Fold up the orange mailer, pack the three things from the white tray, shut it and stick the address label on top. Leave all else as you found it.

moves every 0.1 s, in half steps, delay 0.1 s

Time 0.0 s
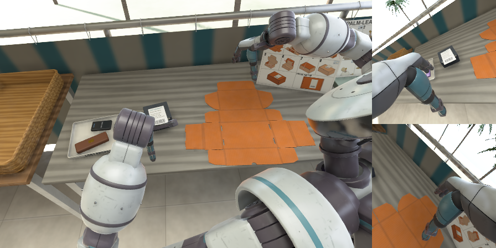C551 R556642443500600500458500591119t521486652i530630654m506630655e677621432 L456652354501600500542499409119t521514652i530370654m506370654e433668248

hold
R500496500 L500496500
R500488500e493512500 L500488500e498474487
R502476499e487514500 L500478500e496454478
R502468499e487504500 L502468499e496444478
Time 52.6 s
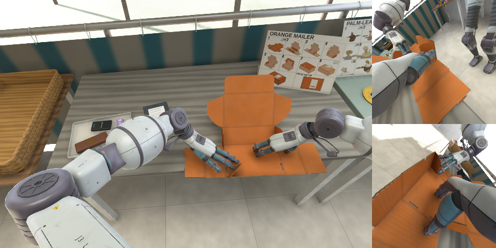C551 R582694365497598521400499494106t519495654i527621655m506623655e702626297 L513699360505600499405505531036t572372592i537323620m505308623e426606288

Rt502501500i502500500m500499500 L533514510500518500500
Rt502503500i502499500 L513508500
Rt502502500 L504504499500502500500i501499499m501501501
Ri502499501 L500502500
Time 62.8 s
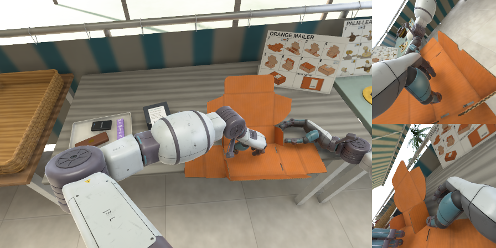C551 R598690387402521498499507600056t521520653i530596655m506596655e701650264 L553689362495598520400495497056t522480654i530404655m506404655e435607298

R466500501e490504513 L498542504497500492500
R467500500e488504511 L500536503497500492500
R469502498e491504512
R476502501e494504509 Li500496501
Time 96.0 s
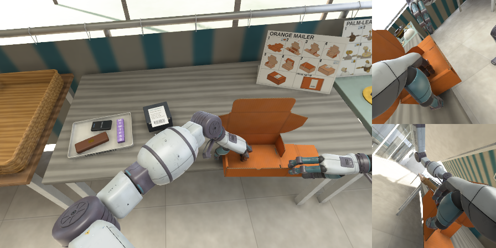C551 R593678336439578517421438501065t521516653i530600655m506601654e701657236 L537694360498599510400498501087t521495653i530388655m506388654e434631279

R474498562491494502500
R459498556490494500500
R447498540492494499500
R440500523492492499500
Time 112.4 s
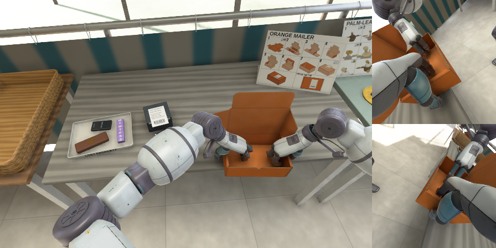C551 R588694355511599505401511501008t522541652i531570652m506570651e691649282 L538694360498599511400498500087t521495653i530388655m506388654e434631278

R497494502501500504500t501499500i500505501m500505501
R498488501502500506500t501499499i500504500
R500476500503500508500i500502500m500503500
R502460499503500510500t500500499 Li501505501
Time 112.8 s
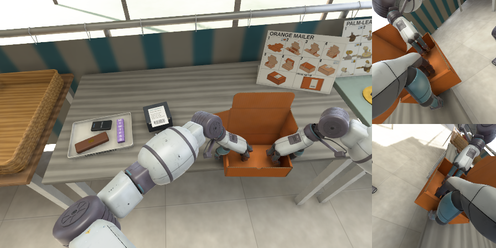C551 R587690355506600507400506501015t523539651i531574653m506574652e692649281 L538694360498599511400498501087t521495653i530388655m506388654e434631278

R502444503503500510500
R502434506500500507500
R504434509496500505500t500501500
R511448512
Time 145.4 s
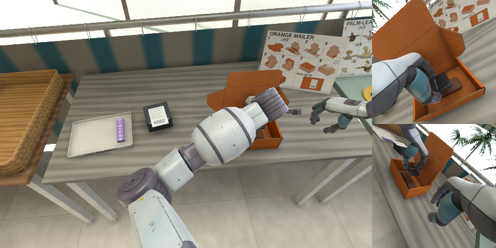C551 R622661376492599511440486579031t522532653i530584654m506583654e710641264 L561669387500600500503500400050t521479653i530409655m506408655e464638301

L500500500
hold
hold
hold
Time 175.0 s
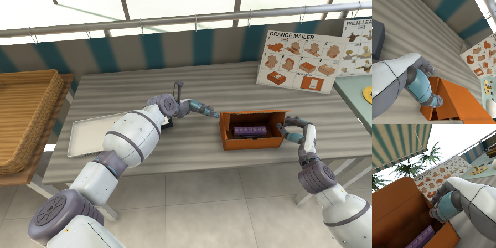C551 R589668383450535579577476559006t521545653i530574654m506569653e653682228 L521669403593533485511435424078t521491654i530393655m505393654e431621283

L528504547480520490500e570506580
L538508537481516492500
L546502528488512494500
L558504517493506498500
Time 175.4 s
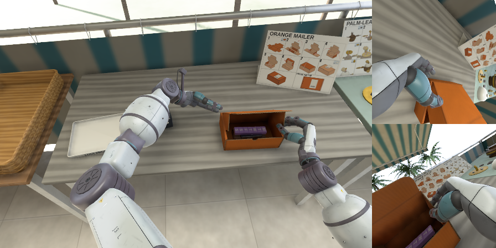C551 R589668383450535579577476559006t521545653i530574654m506569653e653682228 L529669410592523468496426433078t521491654i530393655m505393654e446622299

L564504509497502500500
L565502504
L559504498
L546506495503500500500e508504504
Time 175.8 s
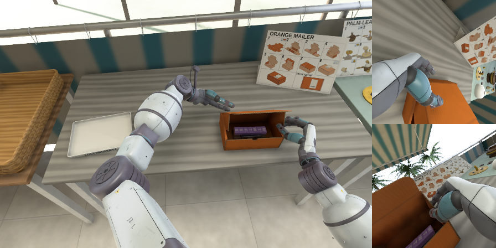C551 R589668383450535579577476559006t521545653i530574654m506569653e653682228 L543669411592523467495425434078t521491654i530393655m505393654e452624303

L531508492504500499500e500504497
L523510490506500501500
L514512489
L508504494502498499500
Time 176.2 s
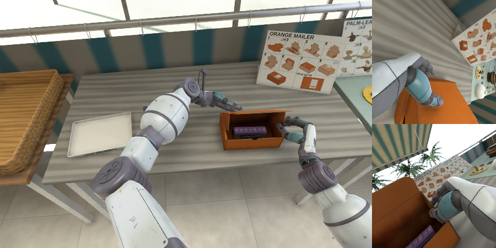C551 R589668383450535579577476559006t521545653i530574654m506569653e653682228 L548671409591524467495427432078t521491654i530393655m505393654e452625302

hold
hold
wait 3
L498502501
hold
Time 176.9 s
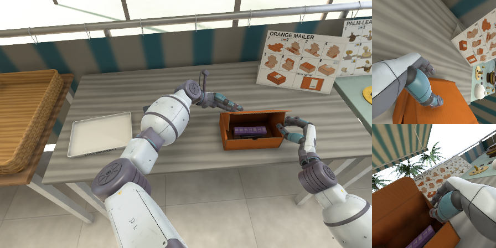C551 R589668383450534579577476559006t521545653i530574654m506569653e653682228 L548671409592524468495427432078t521491654i530393655m505393654e452626302

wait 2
Rt499504499i500495499
Rt500501500i500499500
Rt500499500i500501500m500501500
hold
Rt499499500i500501500m500502500
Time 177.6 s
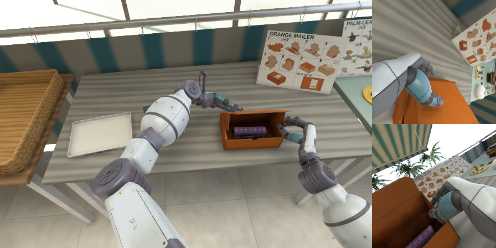C551 R589669383450535579577476559009t522543653i530575654m506569653e653682228 L548672409592524468495427432078t521491654i530393655m505393654e452626302

Ri500501500m500502500
Rt499496500i500504500m500504500
Rt500494500i500507500m500508501
Rt500494500m500508501
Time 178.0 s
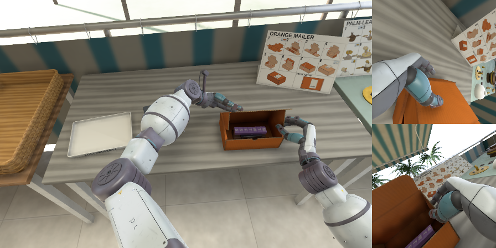C551 R589669383449535579576476560015t521541653i530579654m506573653e654682228 L548671409592524468495427432078t522491654i530393655m505393654e452626302

Ri500503500
Ri500499500 Lt499500499
Ri500498500
Ri500498500m500501500
Rt500499500
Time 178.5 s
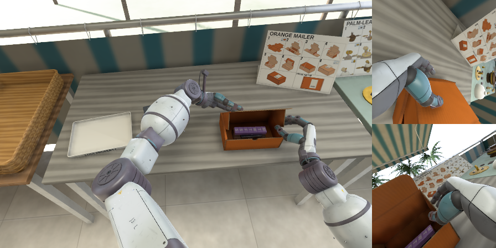C551 R589669383449535579576476560024t521536653i530581654m506580654e654682228 L548671409592523468495427432078t522492653i530393655m505393654e452626302

R502498493e509498496
R510496473e518494477
R515494456499498498500e527492462
R518490454496498498500e539488468
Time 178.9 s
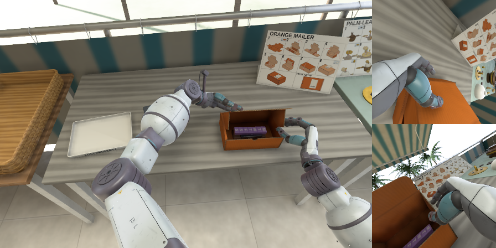C551 R591668378449535578576475560025t521535653i530581654m506581654e657681224 L548672409592523468495427432078t522492653i530393655m505393654e452626302

R517484462491496494500t501502500i500498500m500498500 Lt498499501
R516478475483490488500t501504500i500496500m500496500 L500500500
R516478485478486484500t500504500m500496500
R516476491474484482500t500504500i500496500m500496500
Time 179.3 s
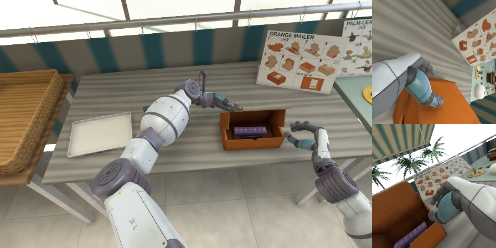C551 R595664371448548571570477567018t521539653i530577654m506577654e672676227 L548671409592523468495427432078t522491654i530393655m505393654e452626302

R514474492473484480500t500503500i500496500m500496500e592450576
R514472492473484480500t500503500i500496500m500496500
R514472492473484480500t500503500i500496500m500496500
R513474490470482480500t500504500i500496500m500496500
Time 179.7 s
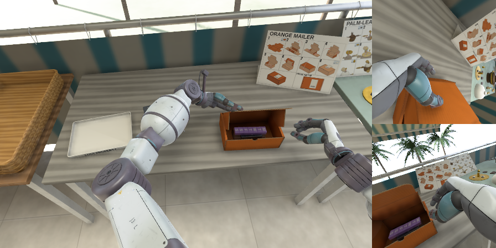C551 R598660368449567553559482579010t522542653i530573654m506572654e689665242 L548671409592523468495427432078t522491654i530393655m505393654e452626302

R514474492470482480500t500504500i500496500m500496500 Lt498500499
R514474492473484480500t500504500i500496500m500495500
R512474493474484479500t500504500i500495500m500495500e532452576
R508472494477484480500t500504500i500495500m500496500e522456576
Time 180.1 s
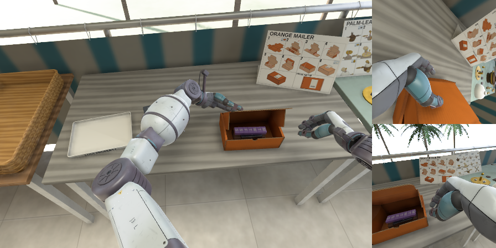C551 R601655365455584532546491588000t522547653i530567655m506567654e698655258 L548672409592523468495427432078t522492653i530393655m505393654e452626302

R501470494483486478500t500504500e507466570 Lt497499500
R491470494491488474500t500502499i500498499e495474564
R484466495500488473500t501513495i499491496m500495498e486480561
R476464495508488471500t502521492i499485494m501493497
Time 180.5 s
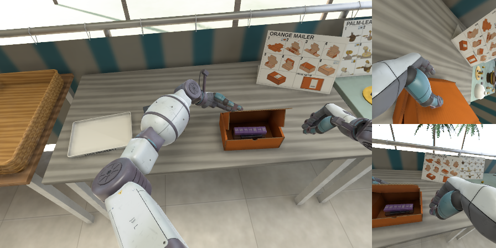C551 R600649363469593522536490593000t521551652i530565654m506563654e698649272 L548671409592523468495427432078t521491653i530393655m505393654e452626302

R471464494513488470500t501513496i500490497m501496498
R468462494516488471500t501504499i500496499m500501500
R468464494518490471500t500499500i500499500m500502501
R466464495518490471500i500499499
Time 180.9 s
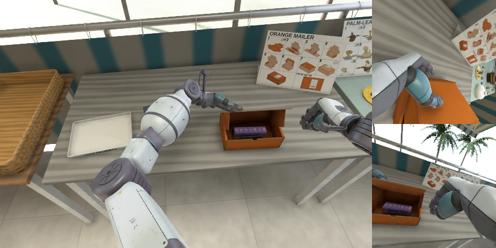C551 R595641363488594531524472593000t521551653i530565655m506562654e692648283 L548672409592523468495427432078t521492653i530393655m505393654e452626302

R460466497517488472500
R453470500513488478500e461490554
R441476504512490483500e452496553
R428478507512488489500e440502550
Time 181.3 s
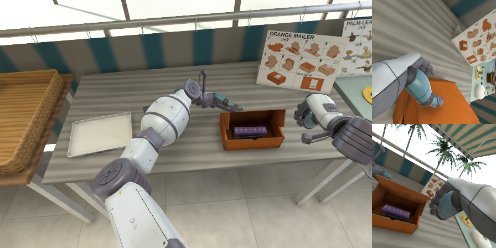C551 R585634363501591542510458590000t521550653i530565654m506563654e683646295 L548671409592523468495427432078t521491653i530393655m505393654e452626302

R417482510510488493500i500498500e433508548
R407484512508488497500e426508545
R404486515507488500500t501502499e422508543
R402486513507488502500i499498499e424504539
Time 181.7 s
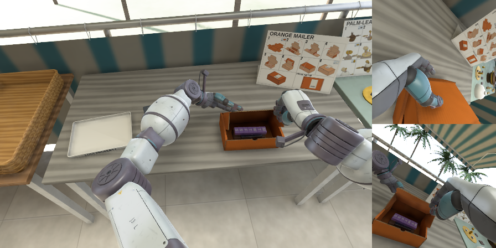C551 R565630366501588548501452588000t521550652i531565655m506563654e667648305 L548671409592523468495427432078t521491653i530393655m505393654e452626302

R418490511506490501500t501503500i499497499e437502530
R455492506e468500514
hold
hold
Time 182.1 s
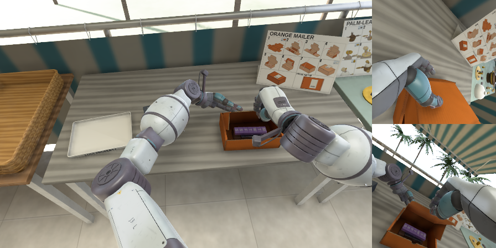C551 R554629368499587550497450587000t521550653i530565655m506563654e658648309 L548672409592523468495427432078t521491653i530393655m505393654e452626302

hold
R500500500501500502500i500498499 Lt499499500
R498502501 Lt499499501
R501508512496500501500
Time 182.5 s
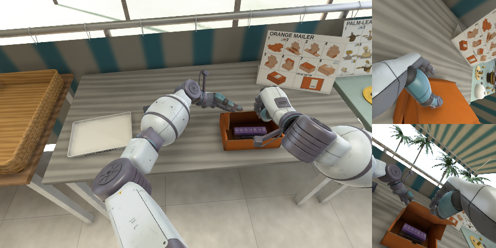C551 R554629368498586550497450586000t521550653i530565655m506563654e659648309 L548672409592523468495427432078t521491653i530393655m505393654e452626302

R502516523488500501500
R502518523490500500500
R500516517
R500514510503500500500 Lt499500499
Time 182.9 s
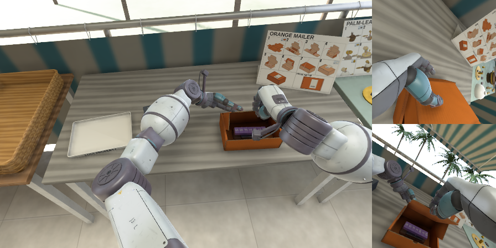C551 R554632372498589545497455589000t521550653i530565655m506561653e658648309 L548672409592523468495427432077t521491654i530393655m505393654e452626302

R501514504506500501500
R501518502507500500500t501505498i500495498m500502501
R500522500510500500500t502520492i499486494m500498499
R499524496516500501500t504533485i498478490m500494497e523508480 Lt499502500
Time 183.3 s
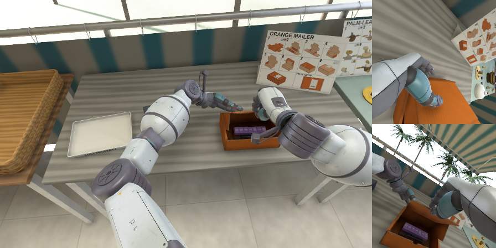C551 R554634371498587550497450587000t521551653i530564654m506560651e660650306 L548671409592523468495427432076t522489653i530393655m505393654e452626302

R500524490518500501500t505535482i498476488m500492496e526510478
R502524486521500502500 Lt499503500
R502528486523500500500t505531485i497478490m501493498
R502530486526500501500t505526488i498481491m501495499 Lt500501500
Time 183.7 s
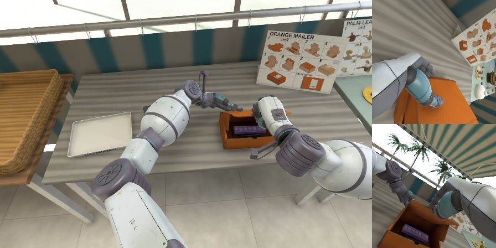C551 R554638368498578563498437578000t520554652i531563654m505558651e665652301 L548671409592524468495427432079t521492653i530393655m506392654e452626301

R500534487526500501500t504522491i498483493m501497500 Lt500499500
R500538487526500501500t503518493i499486494m501498500e524514469 Lm500501501
R502538489527500500500t503514495i500489496m501500501
R501542494524498499500t502510497i500492497m500501501 Lm500502500
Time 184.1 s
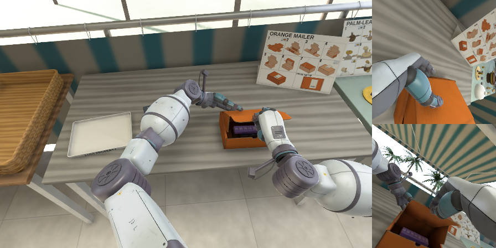C551 R555643365498564577498423564000t521552652i530563655m506558651e669656294 L548671409592524469495428431079t521492653i530393655m507391655e452626301

R499544498520498500500t501506498i499495498m500502502 Lm499503500
R500546503518500501500t501504498i500496498m500503502 Lm498505500
R500548507518500501500t501505499e508508484 Lm498507500
R501550514518500501500t501505499e507504490 L502506496497502500500m497508500
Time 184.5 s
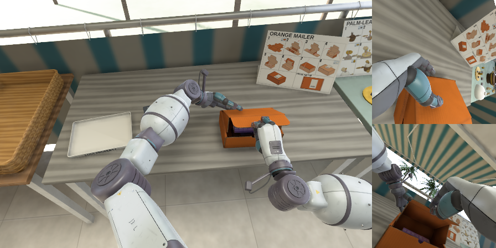C551 R555650364497552585499415552000t521551653i530564654m507558651e671658289 L548671410592524469496428430080t521491653i530393655m507388655e452626301

R498548521517500500500i499496499e504502492 Lm497509500
R498542527514498499500e499502496
R500534533510498500500e497500502 Lm498509499
R499530538506500501500e494498509
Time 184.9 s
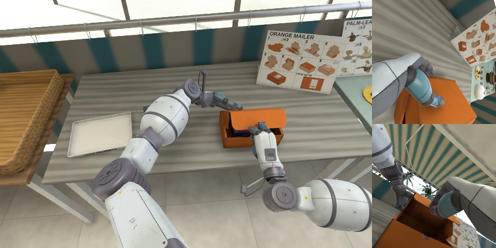C551 R555659369497543590498410543000t521550653i530564655m507558651e671659288 L548671410592524468495428431080t525493653i530393655m505391655e452626302

R498524541 Lt495498500m499508499
R498516531503500500500 Lt494497500
Rt501504499i500498499m499503501 Lt493497499m500507499
Rt501505499i500497499 Lt492496499
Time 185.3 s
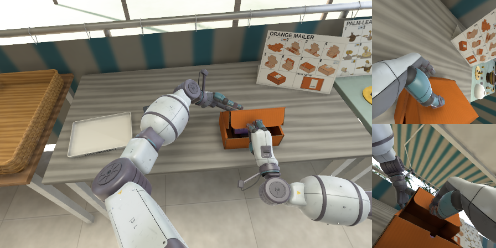C551 R554662374497541591499409541000t521550653i530564655m506561653e670659289 L548671410592523468495427431080t525493653i530393655m505394654e452626302

Rt501506498
Rt502510497i500493498m500497500 Lt493496500m500505500
R501504504497500500500t502511496i499492497 L502504496503500500500t493496500
R500508507493498500500t502512496m501497499 L502506493507500502500t492496500m500504500
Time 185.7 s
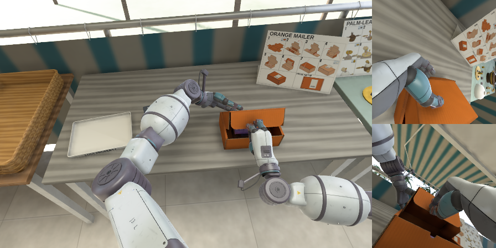C551 R554663374497542591499409542000t521550653i530563655m506561654e670659289 L548671409592524469495428431078t523492653i530393655m505395654e452626301

R500508507492498499500t502510497i499494498 L502506493508500501500
R502508506492500499500t502506498i500497499m500501500 L504506492510498500500m500502500
R502508509490500500500t501503499i500500499m500503500 L504506492510498500500
R502510509490498500500 L502506493510500500500m501501500
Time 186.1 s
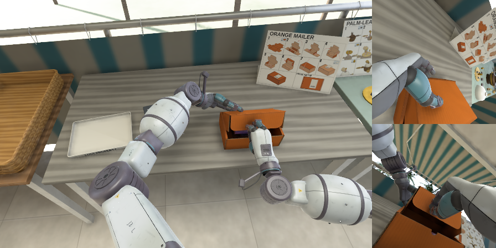C551 R554665375496548587498412548000t520550653i530562654m506562654e670658289 L548671409592526471496432426077t521492653i530393655m505395655e450627299

R502508509492498499500t502507498i500498499m500501500 L504508492508500501500
R500510507492500499500t502511497i500495498m500498499 L504508492508498501500m500500499
R501508504490500500500i500494498 L504508492511498502500
R501506502487500500500i500495498e503494508 L504508492513500500500
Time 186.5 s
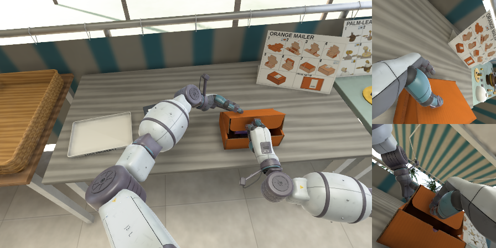C551 R554667376495554584497416554000t520551653i530562654m506563653e671658289 L548672408592528474497437422077t521491653i530393655m506395654e448628297

R502504499484500499500t502502499i500501500m500501501 L502508493513500500500m500499500
R500504497484500499500t501502499 L502510493511500502500m500499501
R501506494487500500500t501502499 L504510492512500503500
R501506494t501503499i500499500 L504512492514500502500
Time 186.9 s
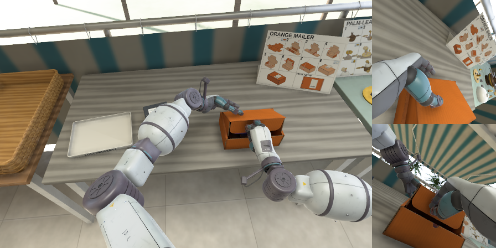C551 R555669374495563578497422563000t520550653i530564654m506561653e672657290 L548672407592531476498443418077t522491653i530393655m506393654e447629294

R499508496497500500500m500502501 L504514492516500501500m500499500
R499510496 L504512492516500501500
R499508496 L504512492514500502500
R500508497 L505514494512500503500t492498499
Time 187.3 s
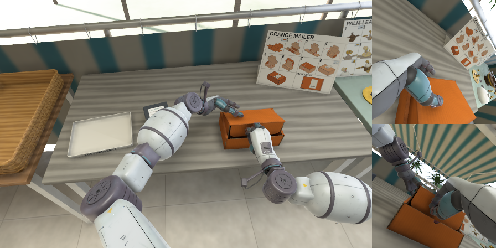C551 R555671373496564577497423564000t520550653i530563654m506561653e672658289 L548673406592533479497451413077t522490653i530393655m506392654e446632291

R500508497 L505514494511500502500
R502508499 L504514495513498500500
R500504500 L504512495t492499499
L502510496506500501500
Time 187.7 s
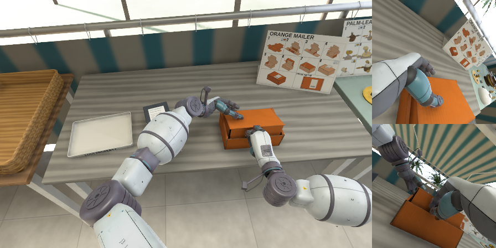C551 R555673371496564577497423564000t520549653i530563654m506561653e672659288 L548675405592534482498456410077t522490653i530393655m506392654e445633289

Rt501503499 L503508498
Ri500501500 Lt491500500m500501500
R500500503
R502498489e506496501 L502508496508500504500t491500500
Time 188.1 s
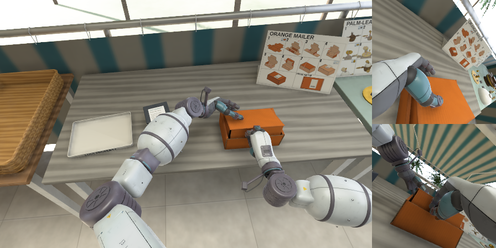C551 R555673371496564577497423564000t520549653i530563654m506561653e672659288 L548675405592534482498457410077t522490653i530393655m506392654e445633289

R507494472 L502506493518500507500t491501499m499501500e485498486
R515490466496500501500 L501502492523498508500
R522486469492500499500 L500498490524498509500t495501499
R536476485483500498500t501499499i500502500m500503500 L498496491526498511500t497502500
